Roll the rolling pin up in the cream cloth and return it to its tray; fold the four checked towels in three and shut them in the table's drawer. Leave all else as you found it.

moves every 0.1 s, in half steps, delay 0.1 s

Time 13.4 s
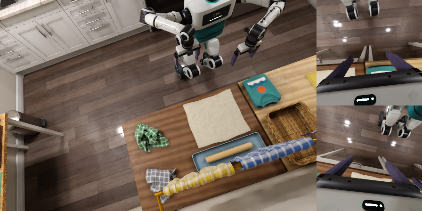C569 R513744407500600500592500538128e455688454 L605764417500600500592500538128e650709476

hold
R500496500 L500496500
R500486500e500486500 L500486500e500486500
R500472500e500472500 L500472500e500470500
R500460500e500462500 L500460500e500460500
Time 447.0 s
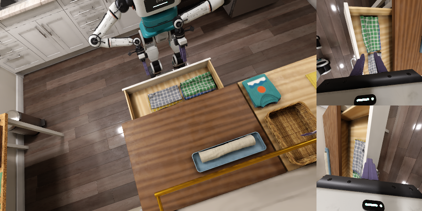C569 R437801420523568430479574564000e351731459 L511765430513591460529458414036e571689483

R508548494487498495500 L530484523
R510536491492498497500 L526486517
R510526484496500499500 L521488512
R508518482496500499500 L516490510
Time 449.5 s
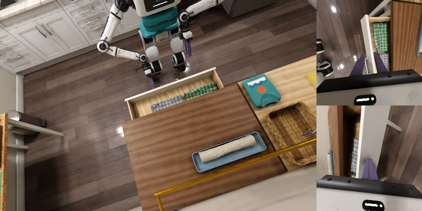C569 R449811390525562426480578559000e364738450 L518761435513590459529457414036e577687490

R518498441e527498477
R518498443
R518498441
R518498441
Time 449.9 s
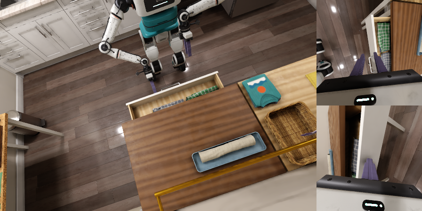C569 R452811380525562426480578559000e369737446 L518761435513590459529457414036e578687490

R518498441
R518498443
R518498443
R518498443
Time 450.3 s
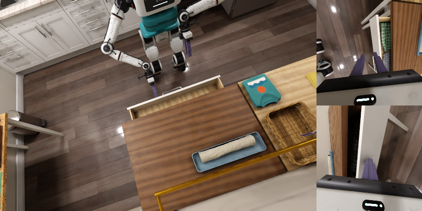C569 R455811371525562426480578559000e374737443 L518761435513590459529457414036e578687490

R518498441
R518498443
R518498443
R518498443
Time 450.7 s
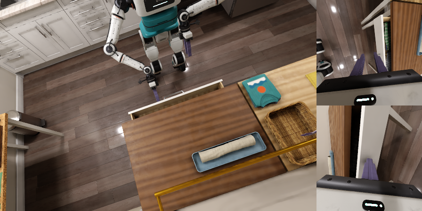C569 R458811362525562426480578559000e379737440 L518761435513590459529457414036e578687490

R518498443
R518498443e540494482
R518498443
R516498446
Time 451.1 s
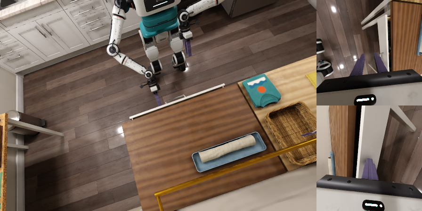C569 R461811352525562426480578559000e386736437 L518761435513590459529457414036e578687490

R513498456
R510498465
R508498469
R509498467
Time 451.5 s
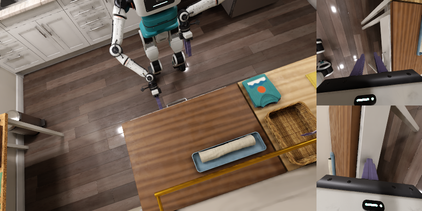C569 R463811347525562426480578559000e391736436 L518761435513590459529457414036e578687490

R509498467
R508498469
R508498469
R508498469
